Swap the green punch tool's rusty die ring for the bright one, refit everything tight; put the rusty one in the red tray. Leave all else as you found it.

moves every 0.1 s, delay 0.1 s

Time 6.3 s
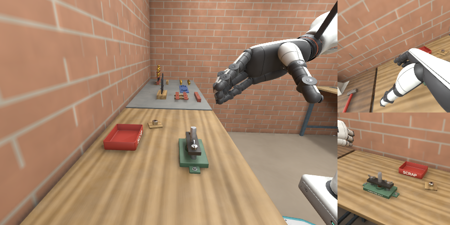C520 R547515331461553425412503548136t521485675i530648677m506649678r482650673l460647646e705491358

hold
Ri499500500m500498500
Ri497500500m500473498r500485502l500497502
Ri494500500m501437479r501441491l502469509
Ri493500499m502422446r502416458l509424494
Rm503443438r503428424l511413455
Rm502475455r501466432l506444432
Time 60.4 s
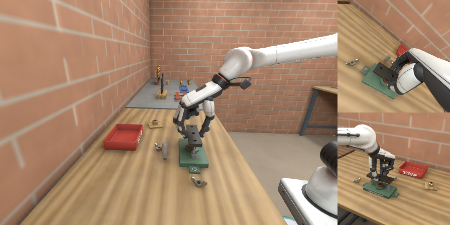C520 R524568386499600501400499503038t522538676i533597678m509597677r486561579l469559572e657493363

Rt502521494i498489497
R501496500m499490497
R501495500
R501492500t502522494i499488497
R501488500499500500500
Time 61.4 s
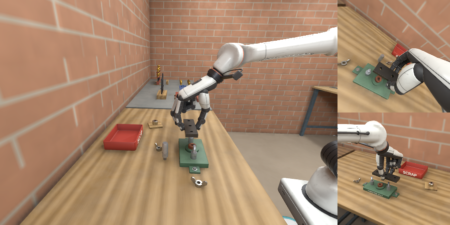C520 R521564397500600496400500503038t522538676i534597678m509598678r486561579l469559572e652493364

R487509549495500501500
R487512546495501501500
R488517543496501501500
R491523533497500501500
R496526518t502521494
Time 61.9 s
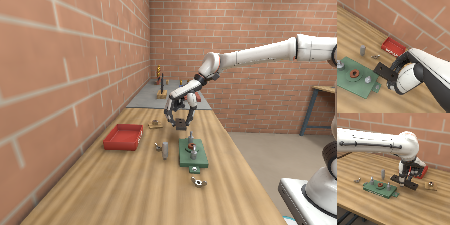C520 R514573421499599486400500503038t522538676i534597678m509598678r486561579l469559572e634495376

R500525505
R501517499500501500500
R501509498
R501505499
R501504499
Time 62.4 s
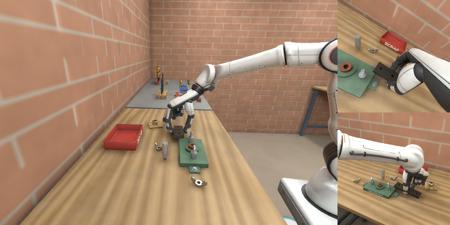C520 R513584424499599485400500503038t522538676i534597678m509598678r486561579l469559572e630497380

hold
hold
R501497500
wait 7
R501499500t502518496i499491498m500492497
Rt501507499i500496499m500497499
Rt500499500i500501500m500501500
Rt500499500
Rt500499500i500502500m500502500
Rt500498500i500502500m500502500
Rt500495500i500505500m500505500r501499501l500499501
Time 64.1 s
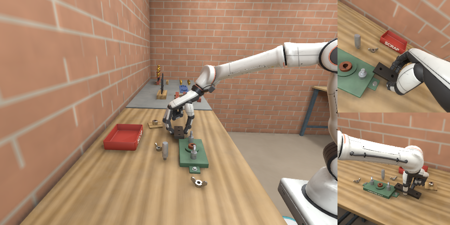C520 R513584424499599485400499503043t522535677i534599678m509599678r486561579l469559572e630497380

Rt500491500i500506500m500507500r501498506l500497504
Rt500493500i500505500m500505500r500498505l500498504
Rt500496500r499498510l501498508
Rr499499506l501500505
Rr499500505l501500503
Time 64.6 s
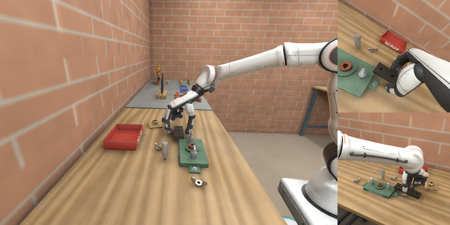C520 R513584424499599485400499503057t521527677i534605678m509606678r486559584l469557576e630497380

R501498499r500500503l501500502
R501493499r500500503l500500502
R501487499l500500502
R501483499r500499502l500500502
R501484499
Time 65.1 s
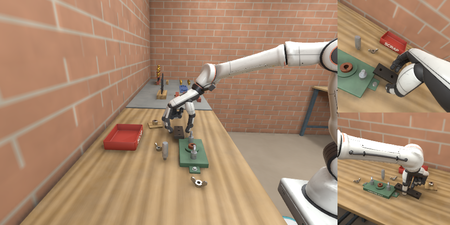C520 R513582424499599485400499503058t521527677i534606678m509606678r486558592l469557582e630497380

R501490500l501499501
Rl501499501
hold
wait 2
Rt500497501i499506501m500496498
Rt500485502i496518502m499477485
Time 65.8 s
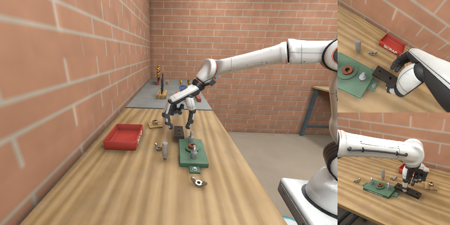C520 R513578424499599485400499503058t521527677i534606678m509606678r486557594l470555584e631497379

Rt500470501i495533501m499461460
Rt500467499i492531499m500465444
Rt501476498i492519497m501479451
Rt500485497i493511497m501496472
Rt500493498m500497489
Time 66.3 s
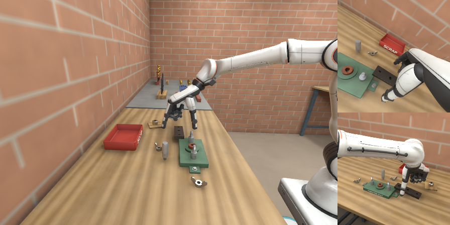C520 R513578424499599485400499503090t521491677i525642678m508564621r486557594l470555584e631497379

Rm500500492
hold
hold
hold
R502493496501497501500t500511502i500488502
